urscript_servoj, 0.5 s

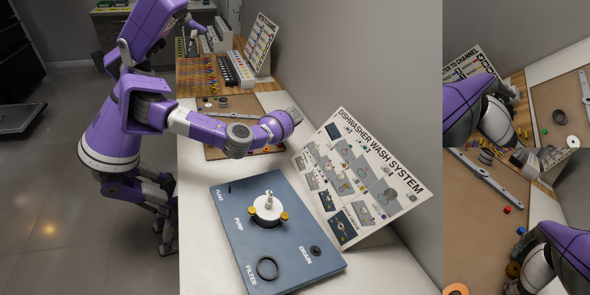R joints 98 46 -74 66 106 -61 -54, 607 -230 19, 0 0 -100, 43 90 -1, 36, tips 15 21 125, 24 72 125, 6 72 125, -10 40 66. L joints 144 69 -73 126 90 -97 56, 419 238 333, 0 0 -100, -100 0 0, 96, tips 15 12 123, 21 -106 124, 4 -106 125, -13 -107 122. Torso joints 409. Base. Camera 8 -898 730, 31 68 -66, 91 -42 -1
servoj([1.7046, 0.7956, -1.2959, 1.1505, 1.8487, -1.0646, -0.9477]) # right
rq_move(160) # right
set_thumb([0.015, 0.021, 0.125]) # right
set_index([0.024, 0.072, 0.125]) # right
set_middle([0.006, 0.072, 0.125]) # right
set_ring([-0.010, 0.040, 0.066]) # right
servoj([2.5114, 1.2057, -1.2811, 2.1936, 1.5788, -1.6997, 0.9795]) # left
rq_move(0) # left
set_thumb([0.015, 0.012, 0.123]) # left
set_index([0.021, -0.106, 0.124]) # left
set_middle([0.004, -0.106, 0.125]) # left
set_ring([-0.013, -0.107, 0.122]) # left
set_torso([0.409])
set_base([0.000, 0.000, 0.0000])

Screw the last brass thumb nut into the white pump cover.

servoj([1.7030, 0.7952, -1.2959, 1.1496, 1.8479, -1.0634, -0.9490]) # right
rq_move(191) # right
set_thumb([0.015, 0.027, 0.125]) # right
set_index([0.024, 0.068, 0.125]) # right
set_middle([0.006, 0.067, 0.125]) # right
set_ring([-0.010, 0.041, 0.065]) # right
